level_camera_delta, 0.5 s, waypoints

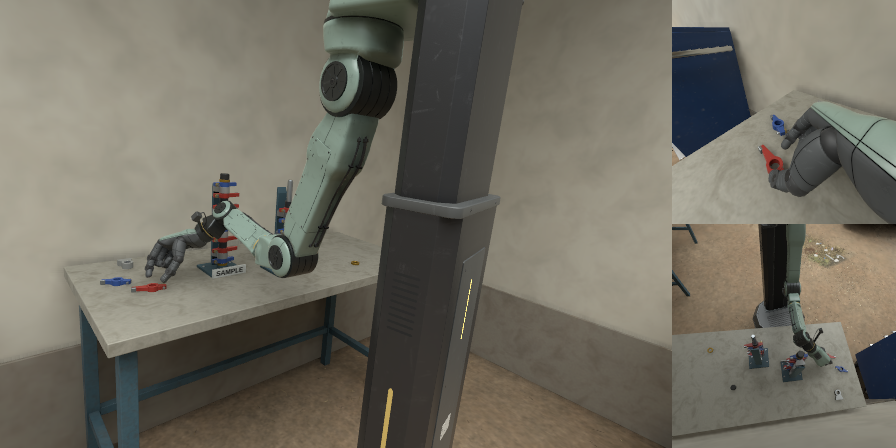R -482 422 1039, -25 82 -52, -90 0 44, 24, tips 19 26 148, 20 87 150, 8 52 90, -13 48 80. Base. Camera 1205, 2 21 98, 100 -9 0

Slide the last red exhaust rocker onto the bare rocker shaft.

R494526489500501500501t500500500i500500500m500500500r500500500 B500500500
